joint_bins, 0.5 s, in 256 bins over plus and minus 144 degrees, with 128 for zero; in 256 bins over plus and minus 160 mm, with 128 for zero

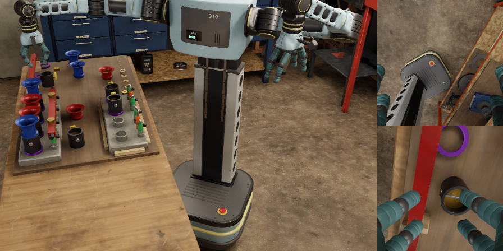R joints 113 101 -105 72 -96 97 12, 301 -678 975, 0 2 -100, -76 65 1, 40, tips 18 -28 131, 19 28 131, -19 28 131, -19 -28 131. L joints 127 82 -96 117 -71 114 9, 355 351 1133, 0 0 -100, 87 -50 0, 112, tips 19 66 131, 19 -66 131, -19 -66 131, -19 66 131. Torso joints 695. Base. Camera 1593 489 1702, -79 -30 -54, -36 93 1

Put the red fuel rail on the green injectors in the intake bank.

127 126 128 121 129 127 130 92 128 128 128 128 128 128 128 128 128 128 128 128 128 128 128 128 128 128 128 255 128 128 128 128 128 128 128 128 128 128 128 128 128 128 128 128
